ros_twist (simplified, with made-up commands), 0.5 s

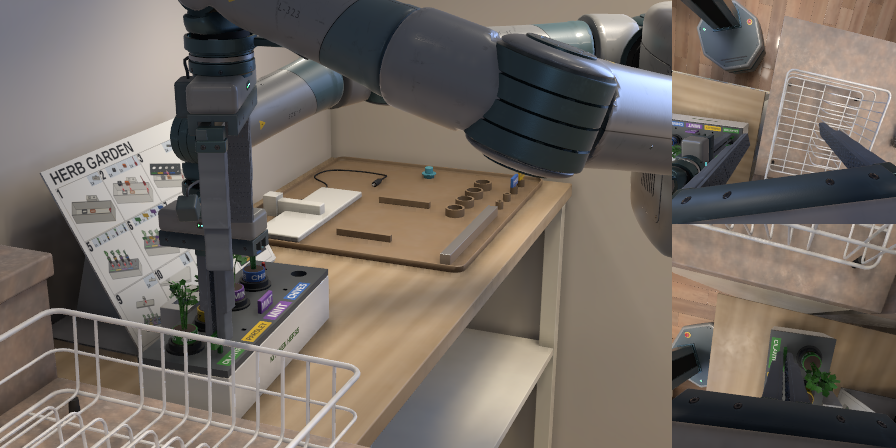R 687 173 115, 0 0 -100, 96 -28 0, 5. L 624 400 331, 0 0 -100, 0 100 0, 128. Base. Camera 440 1409 697, 7 -94 -33, -100 -7 -2

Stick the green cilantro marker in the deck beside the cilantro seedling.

right_twist: {linear: {x: 0.002, y: -0.002, z: -0.016}, angular: {x: 0.00, y: 0.00, z: 0.00}}
right_gripper: {position: 0.000}
left_twist: {linear: {x: 0.000, y: 0.000, z: 0.000}, angular: {x: 0.00, y: 0.00, z: 0.00}}
left_gripper: {position: 0.128}
cmd_vel: {linear: {x: 0.000, y: 0.000}, angular: {z: 0.000}}
